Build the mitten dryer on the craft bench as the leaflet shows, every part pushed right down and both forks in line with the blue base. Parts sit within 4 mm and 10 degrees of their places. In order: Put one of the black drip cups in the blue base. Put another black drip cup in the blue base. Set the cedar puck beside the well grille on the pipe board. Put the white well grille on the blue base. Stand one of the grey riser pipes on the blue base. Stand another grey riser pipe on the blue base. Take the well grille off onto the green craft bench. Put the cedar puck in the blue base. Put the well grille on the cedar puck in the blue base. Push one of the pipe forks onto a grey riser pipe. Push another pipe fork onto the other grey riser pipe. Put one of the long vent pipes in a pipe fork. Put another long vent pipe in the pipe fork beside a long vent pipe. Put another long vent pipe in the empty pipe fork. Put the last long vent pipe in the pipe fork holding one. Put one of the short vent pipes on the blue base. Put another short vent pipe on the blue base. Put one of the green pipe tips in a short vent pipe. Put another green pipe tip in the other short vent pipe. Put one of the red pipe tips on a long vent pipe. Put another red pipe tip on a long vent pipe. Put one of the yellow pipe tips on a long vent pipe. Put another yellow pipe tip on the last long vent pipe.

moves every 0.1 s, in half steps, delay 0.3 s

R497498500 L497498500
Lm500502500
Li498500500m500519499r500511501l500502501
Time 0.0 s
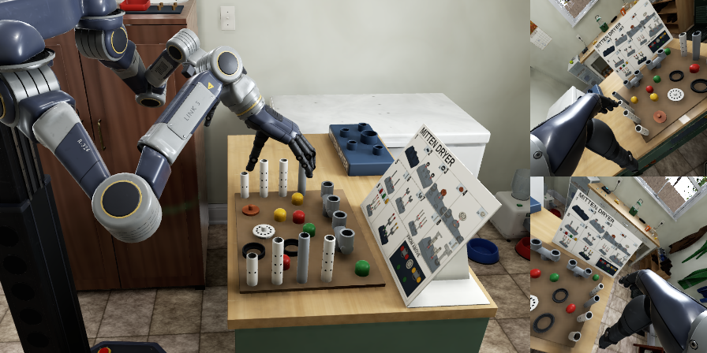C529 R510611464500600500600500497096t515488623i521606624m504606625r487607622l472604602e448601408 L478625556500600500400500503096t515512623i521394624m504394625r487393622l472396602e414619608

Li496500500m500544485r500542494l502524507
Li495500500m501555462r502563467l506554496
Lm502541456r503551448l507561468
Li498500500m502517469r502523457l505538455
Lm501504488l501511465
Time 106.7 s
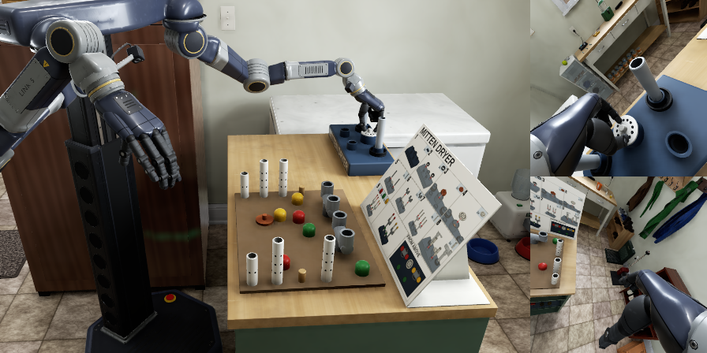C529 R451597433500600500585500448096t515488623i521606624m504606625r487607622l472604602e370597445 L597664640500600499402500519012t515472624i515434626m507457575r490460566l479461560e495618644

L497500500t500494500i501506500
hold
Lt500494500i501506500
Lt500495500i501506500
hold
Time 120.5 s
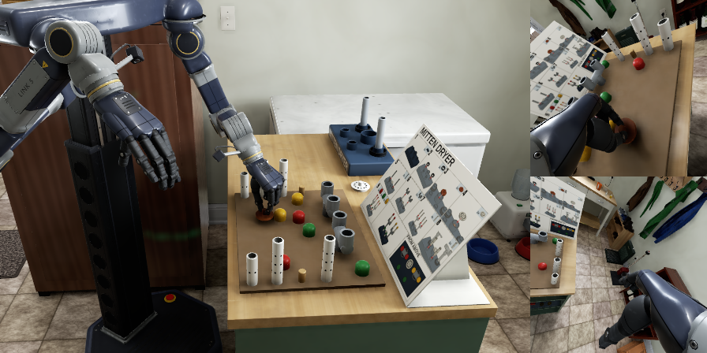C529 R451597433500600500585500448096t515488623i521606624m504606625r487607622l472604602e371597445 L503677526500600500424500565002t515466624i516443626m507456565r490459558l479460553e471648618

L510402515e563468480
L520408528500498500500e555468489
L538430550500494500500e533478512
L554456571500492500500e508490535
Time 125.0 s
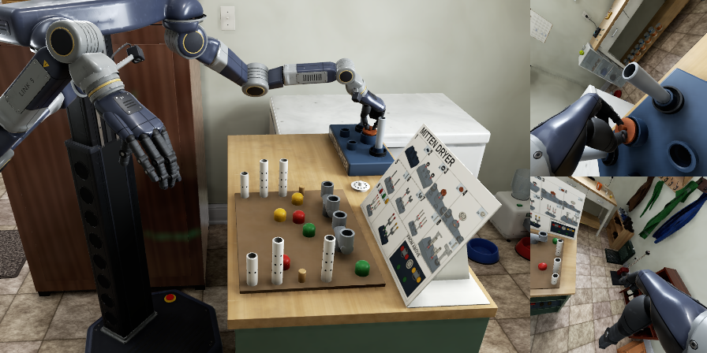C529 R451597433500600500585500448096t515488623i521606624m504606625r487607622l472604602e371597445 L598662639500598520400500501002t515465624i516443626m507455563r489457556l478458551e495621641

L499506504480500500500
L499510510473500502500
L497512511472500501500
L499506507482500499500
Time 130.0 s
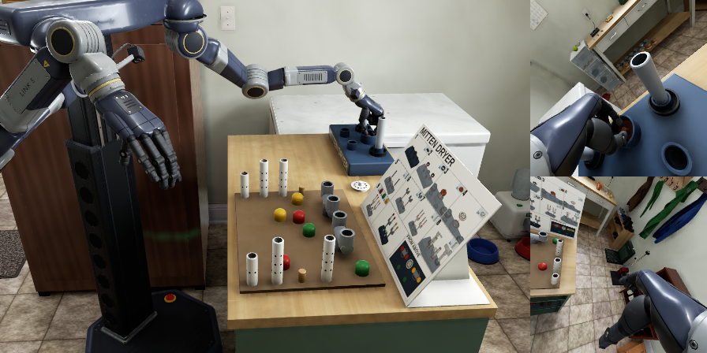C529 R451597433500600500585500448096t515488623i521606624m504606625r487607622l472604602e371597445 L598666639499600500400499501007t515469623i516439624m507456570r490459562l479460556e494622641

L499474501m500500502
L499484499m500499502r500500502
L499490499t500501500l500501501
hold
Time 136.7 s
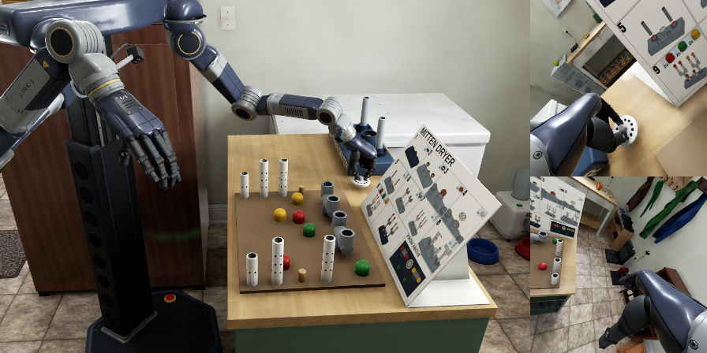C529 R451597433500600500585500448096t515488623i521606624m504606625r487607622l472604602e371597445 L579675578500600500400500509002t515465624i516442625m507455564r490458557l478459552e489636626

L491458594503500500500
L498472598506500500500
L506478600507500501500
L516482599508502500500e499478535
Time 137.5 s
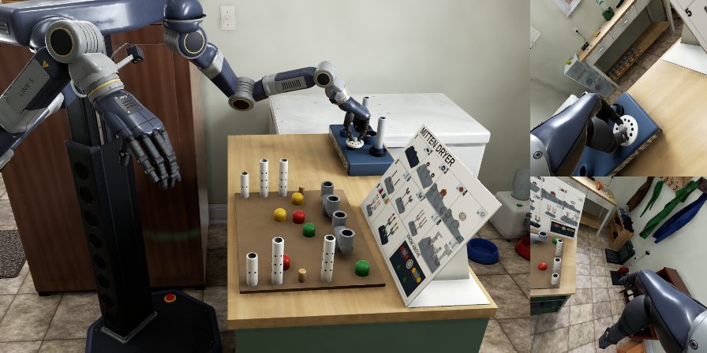C529 R451597433500600500585500448096t515488623i521606624m504606625r487607622l472604602e371597445 L580658614501600506400500510002t515465624i516442625m507455563r490458556l478458551e485630642

L551490571513500498500
L544502553513500498500
L530512535
L517516519504500498500
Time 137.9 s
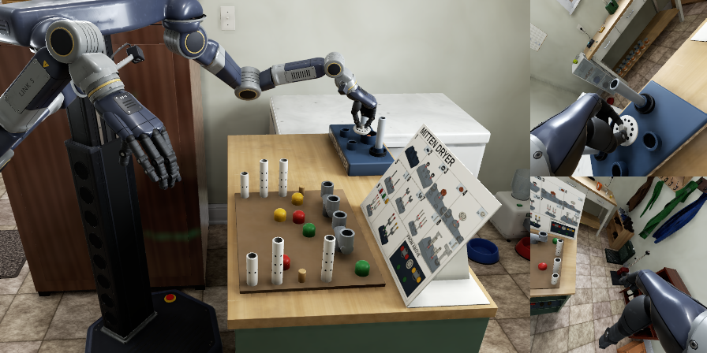C529 R451597433500600500585500448096t515488623i521606624m504606625r487607622l472604602e371597445 L591655633501599515400500510002t515465624i516442625m507455563r490458556l478458551e491622645

L506516508
L500512503
L499508501
L499504499
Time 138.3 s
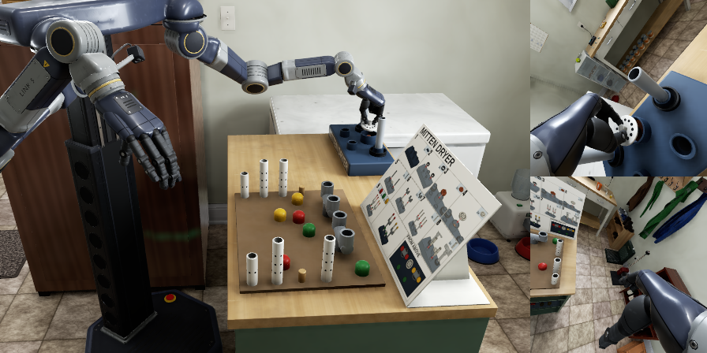C529 R451597433500600500585500448096t515488623i521606624m504606625r487607622l472604602e371597445 L597658640501598520400499510002t515465624i516442625m507455563r490458556l478458551e494620644

hold
hold
hold
L497502500
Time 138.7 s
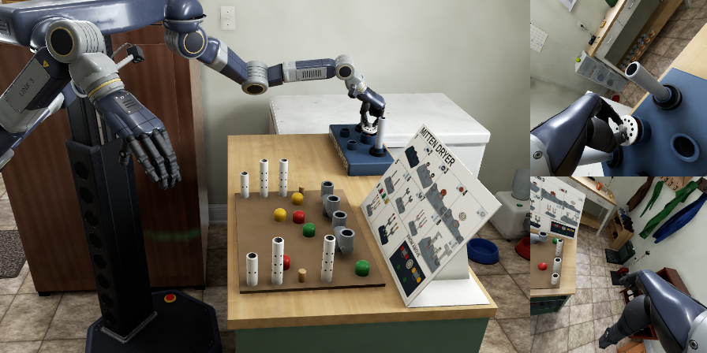C529 R451597433500600500585500448096t515488623i521606624m504606625r487607622l472604602e371597445 L597660640502598521400500510002t515465624i516442625m507455563r490458556l478458551e494620643

L496508499
L496508496
L497506494t503485495i502514495r500499499
L497504494
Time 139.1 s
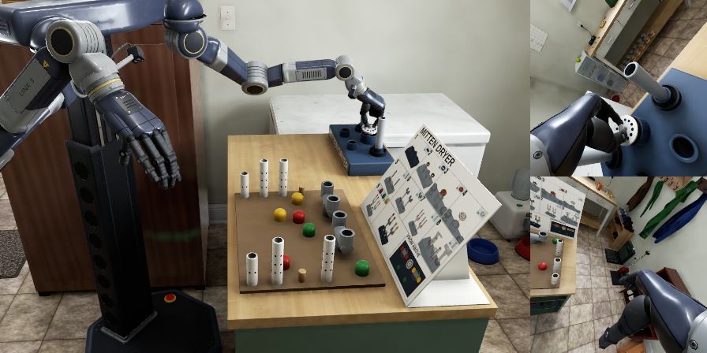C529 R451597433500600500585500448096t515488623i521606624m504606625r487607622l472604602e371597445 L597661640502598521400500510002t515465624i516442625m507455563r490458556l478458551e494621643

L497506494499500499500
L497504500490500499500
L497506506480500500500
L497506509472500501500
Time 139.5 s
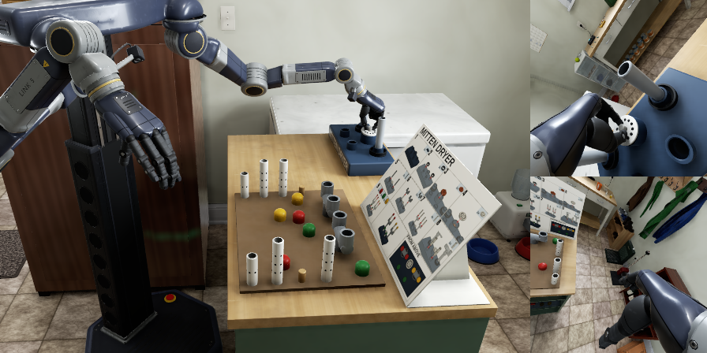C529 R451597433500600500585500448096t515488623i521606624m504606625r487607622l472604602e371597445 L597662638502598520400500510002t515465624i516442625m507455563r490457556l478458551e494621643

L497506511472500501500
L499504507480500500500
L497500503
L497498500
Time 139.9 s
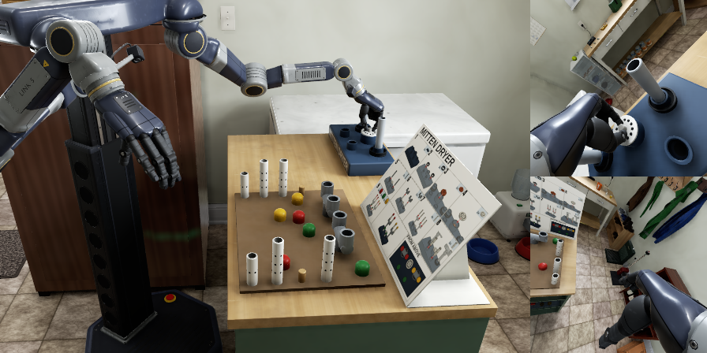C529 R451597434500600500585500448096t515488623i521606624m504606625r487607622l472604602e371597445 L597664640501600502400501510002t515465623i516442625m507455563r490457556l478458551e493621643

hold
hold
Lt501493498i501508498
L497496500t500499500i500500501
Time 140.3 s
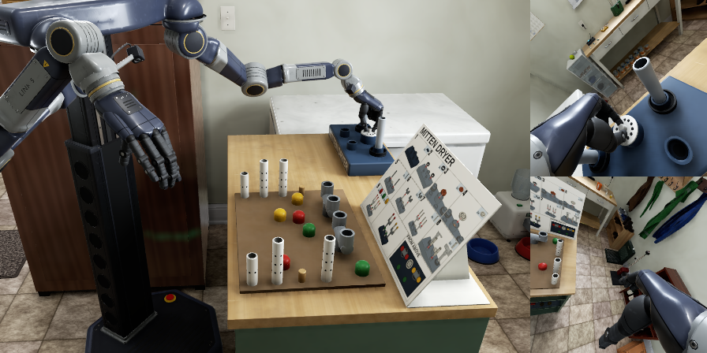C529 R451597433500600500585500448096t515488623i521606624m504606625r487607622l472604602e371597445 L597664640501600499400502510002t515465624i516442625m507455563r490457556l478458551e493621643

Lt500501500i500499500
Lt500503500i500498499
Lt500504500i499497499
Lt500506500i499493500m500500502r500501502l500501502
Lm500503504r500503503l500501504
Li500496500m500501505r500502506l500501503
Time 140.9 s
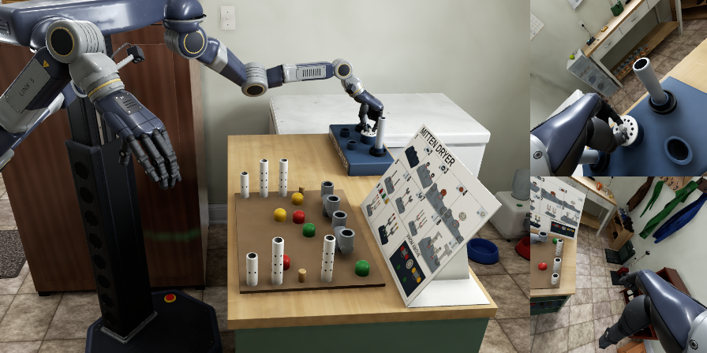C529 R451597433500600500585500448096t515488623i521606624m504606625r487607622l472604602e371597445 L597664640501600499400501510006t515468624i516440625m507455562r490457556l478458551e493621643

L497496500m500502505r500501504l501501505
L497482500m500500507
L499466501r500500502l501501504e503486511
L499458501t500501500m500499504r500500502l500500502
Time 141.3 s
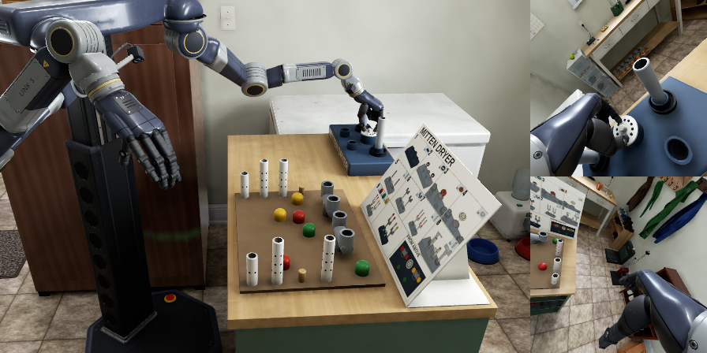C529 R451597433500600500585500448096t515488623i521606624m504606625r487607622l472604602e371597445 L597664640501600499400501510013t515473624i515433625m507457567r490460560l478460555e493621643

L497462500r500500502
L497474500r500500502l500500501
L497490500m499500501r500500502
Lr500500502
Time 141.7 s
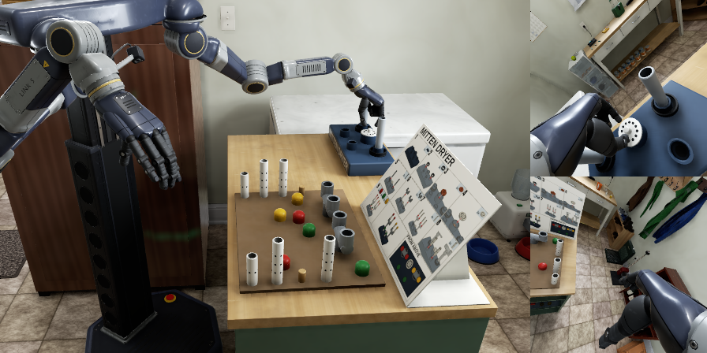C529 R451597433500600500585500448096t515488623i521606624m504606625r487607622l472604602e371597445 L597657640501600499400502509014t515473624i515433625m507457573r490460563l478461559e494619645

hold
hold
hold
Li500499500
Lt500507502i500491502m500499508
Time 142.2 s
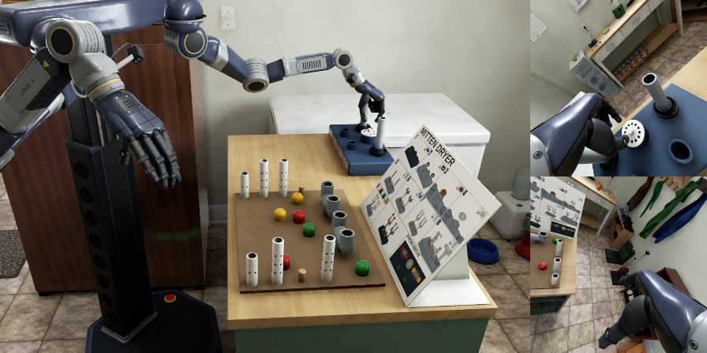C529 R451597433500600500585500448096t515488623i521606624m504606625r487607622l472604602e371597445 L597655640501600499400501510014t515474624i515433625m506457574r490460566l478461560e494618646

Lt500520502i501480502m499493527
Lt500531500i504472500m499467545
Lt500531497i508472497m498443540
Li506482497m501452523
Li504491498m502470504
Lm502487499
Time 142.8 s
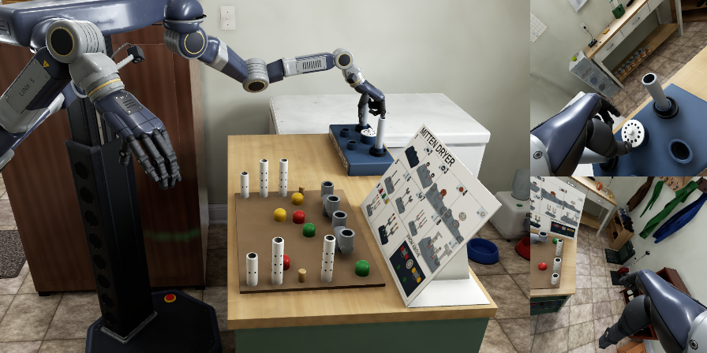C529 R451597433500600500585500448096t515488623i521606624m504606625r487607622l472604602e371597445 L597655640501600499400501510060t515498626i518408627m504439614r490460566l478461560e494618646

Lm501493499
L497496500t500494501i500505501m500503500
L494478497t500483501i500514501m500513500
L487456493t500483501i500514500
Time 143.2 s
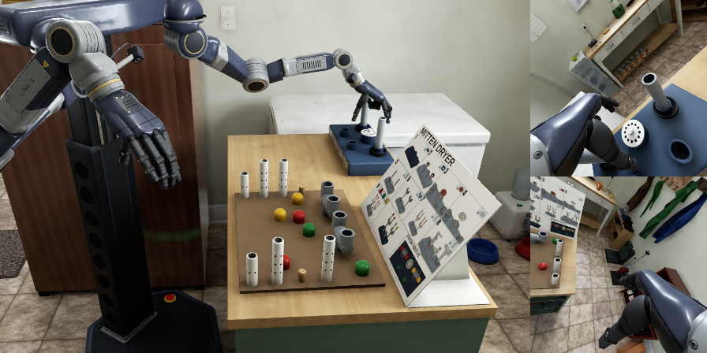C529 R451597433500600500585500448096t515488623i521606624m504606625r487607622l472604602e371597445 L597655640501600499400501510096t515512623i523394624m506396625r490460566l478461560e494618646

L463448478t500486500i501511500m500512500
L437450459500498500500t500486500i501512500m500512500
L421470444t500492500i500513500m500512500e458534509
L415490435501496501500t500493500i500506500m500510500e455540501
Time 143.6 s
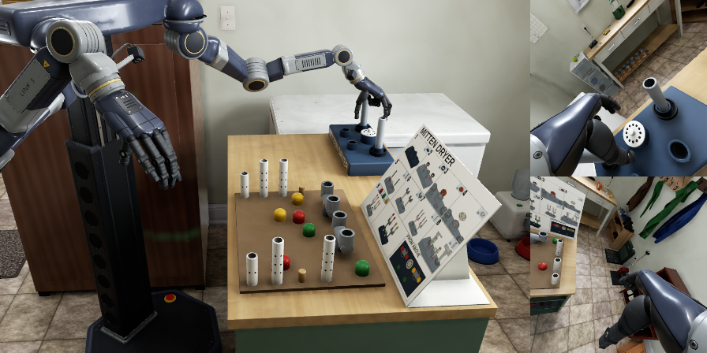C529 R451597433500600500585500448096t515488623i521606624m504606625r487607622l472604602e371597445 L595649638502600499400502510073t515496624i523409625m506407625r490460566l478461560e492619647

L418506430i500505500m500505500e457546490
L422516425499496501500t500499500i500501500m501500500e463546481
L428520422499496501500t501494500i500505500m500502500r500500499l501500499e467542477
L430520417500496503500t500499500i500501500m500501500r500499500l501500500
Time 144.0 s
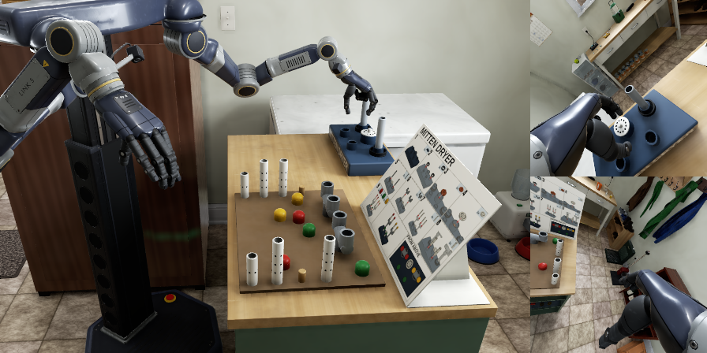C529 R451597433500600500585500448096t515488623i521606624m504606625r487607622l472604602e371597445 L578644626502600500400502507050t515485624i524420625m506421625r490460566l478461560e482628648

L436520414500494503500t500493500i500504500m500505500r500500499l500500499
L441520411t500502500i500499500m500500501r500500501l500500501
L448520406499496501500m500499500e495522465
L456520405499494501500e505514466
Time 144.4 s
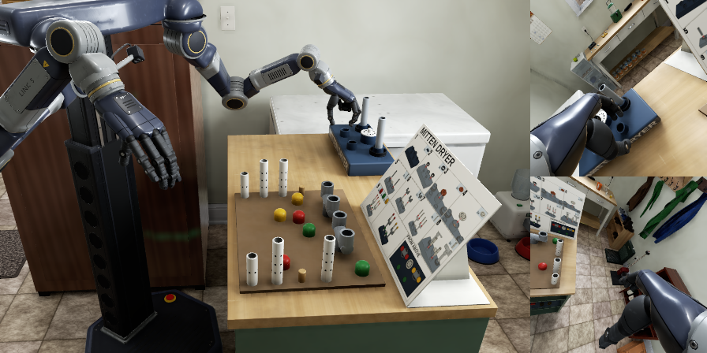C529 R451597433500600500585500448096t515488623i521606624m504606625r487607622l472604602e371597445 L563648609502600500400502504044t515482624i524424625m506423625r490460566l479461559e476637641

L463522403501494501500e516510463
L468520400501496501500l500500499e526506461
L475520399499496501500e534500458
L481520399499494501500e541494454
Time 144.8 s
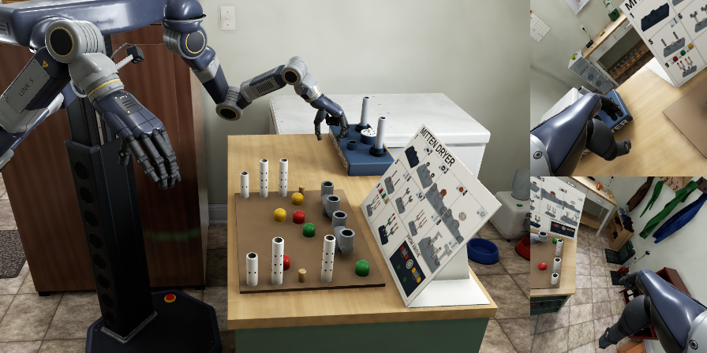C529 R451597433500600500585500448096t515488623i521606624m504606625r487607622l472604602e371597445 L552653588501600499400501499046t515483624i524423625m506422625r490460566l479461560e476641633

L488518397500494500500e547488448
L494518397e550482442
L501518398500498500500
L505516402500496500500
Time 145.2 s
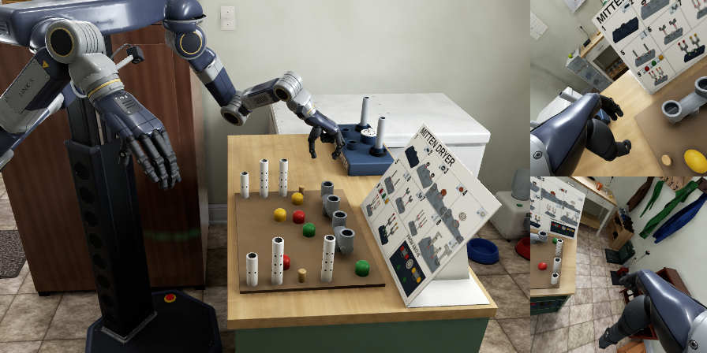C529 R451597433500600500585500448096t515488623i521606624m504606625r487607622l472604602e371597445 L547657565500600500400500495046t515483624i524423625m506422625r490460566l478461559e484640623

L505512419
L506508439
L505506457
L502504474
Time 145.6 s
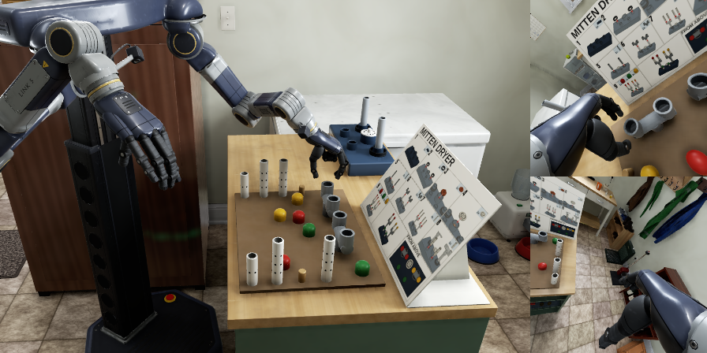C529 R451597433500600500585500448096t515488623i521606624m504606625r487607622l472604602e371597445 L548661543500600501400500493046t515483624i524423625m506422625r490460566l478461559e494635609

L503502486
L501500493
L500500497
hold
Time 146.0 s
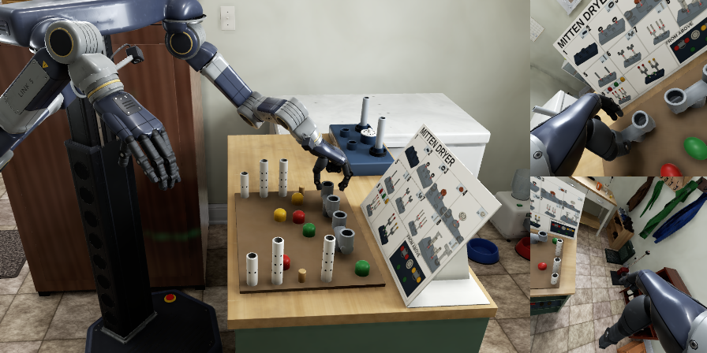C529 R451597433500600500585500448096t515488623i521606624m504606625r487607622l472604602e370597445 L549663534500600501400500492046t515483624i524423625m506422625r490460566l478461559e496634604

hold
hold
hold
hold
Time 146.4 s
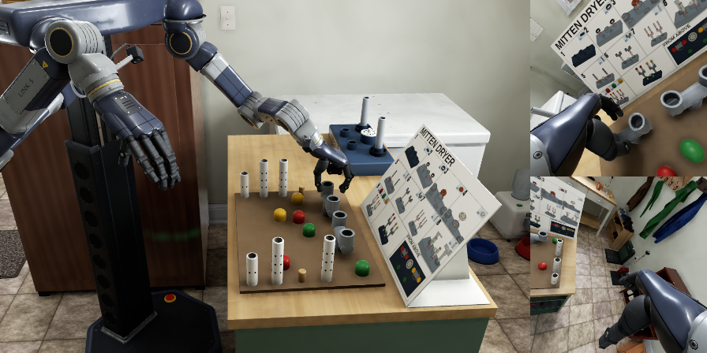C529 R451597433500600500585500448096t515488623i521606624m504606625r487607622l472604602e370597445 L549663533500600500400500493046t515483624i524423625m506422625r490460566l478461559e496633603

L500500506
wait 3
L499516501499498501500t500498500i500501500
L499532501t500493500i500504500m500503500r500500498e496504502
L500540500t500497500i500502500m500501500r500500499
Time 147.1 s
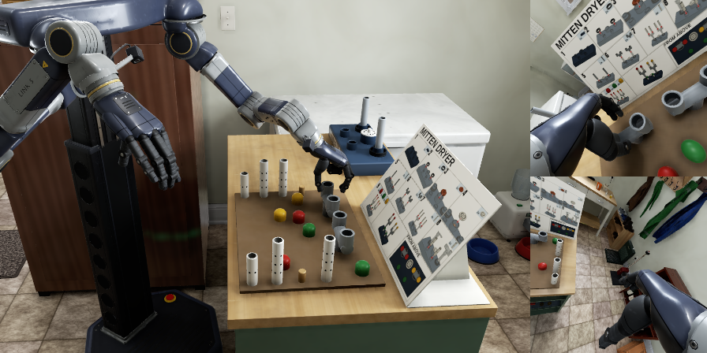C529 R451597433500600500585500448096t515488623i521606624m504606625r487607622l472604602e370597445 L549663533500600500400500493046t515483624i524423625m506422625r490460566l478461559e496633603

L501538501t500491499i499505499m500505499r500500498l500500499
L499530501t500503500i500499500m500501500r500500501l501500500
L499520501
L499510501l500500501
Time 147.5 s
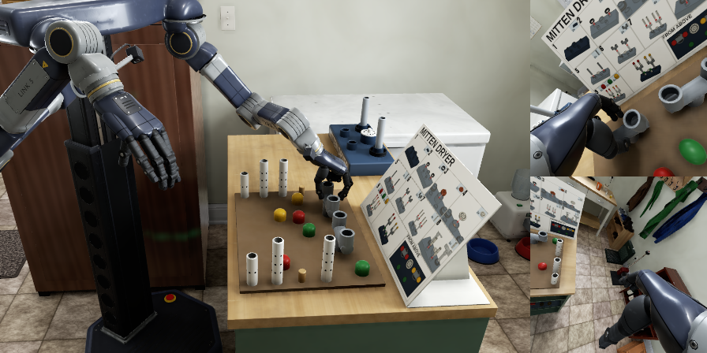C529 R451597433500600500585500448096t515488623i521606624m504606625r487607622l472604602e370597445 L549671533499600500400499492038t515478624i524426625m506425625r490460565l478461559e494635603

hold
hold
hold
L499500504t500495500i500505500m500504500
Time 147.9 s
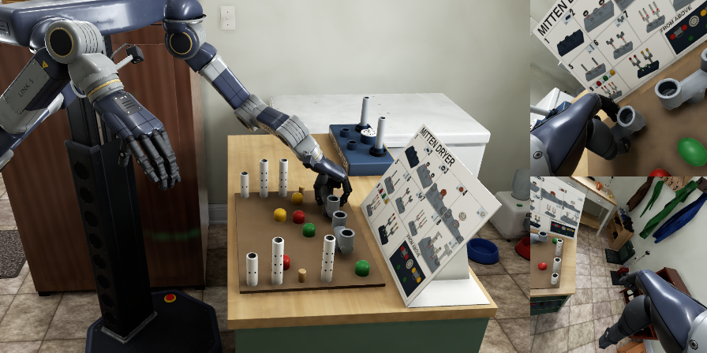C529 R451597433500600500585500448096t515488623i521606624m504606625r487607622l472604602e370597445 L549674533500600500400500492042t515482624i524425625m506425625r490460566l478461560e493636603

hold
L500500503t500495500i500505500m500505500
Lt500496500i500505500m500504500
Lt500496500i500505500m500504500
Li500505500m500504500
Lt500501500i499500500m500505500
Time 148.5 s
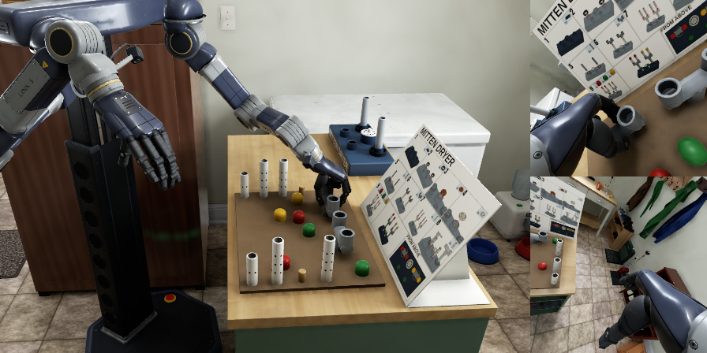C529 R451597433500600500585500448096t515488623i521606624m504606625r487607622l472604602e370597445 L549674533500600500400500492032t515477624i524430625m506430625r490460566l478461560e493636604

Lt500495499i499503499m500502499
Lt501485496i499507498m500505498r500500498l501500498
Lt502475493i499511497m499508496r500500497
L499496501t502474492i499512497m499510496l501500497
